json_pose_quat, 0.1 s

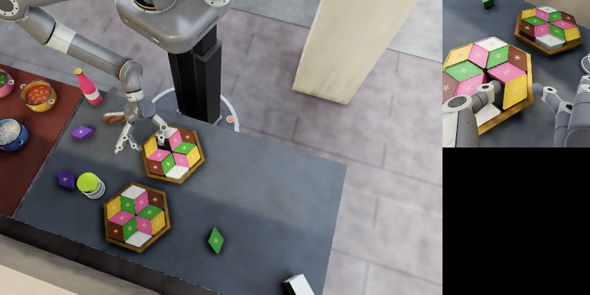R 362 159 862, 43 58 -69, 81 -59 1, 60, tips 0 -42 176, 30 121 160, 0 40 178, -30 122 160. Camera 628 681 2034, -33 -23 -92, -60 80 2
{"arm": {"position": [0.362, 0.159, 0.862], "rotation": [0.176, -0.818, -0.420, -0.351], "gripper": 0.060, "thumb": [0.000, -0.042, 0.176], "index": [0.030, 0.121, 0.160], "middle": [0.000, 0.040, 0.178], "ring": [-0.030, 0.122, 0.160]}}

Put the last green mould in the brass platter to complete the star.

{"arm": {"position": [0.369, 0.181, 0.893], "rotation": [0.174, -0.820, -0.417, -0.352], "thumb": [0.000, -0.043, 0.176], "index": [0.030, 0.125, 0.157], "middle": [0.000, 0.041, 0.178], "ring": [-0.030, 0.125, 0.156]}}
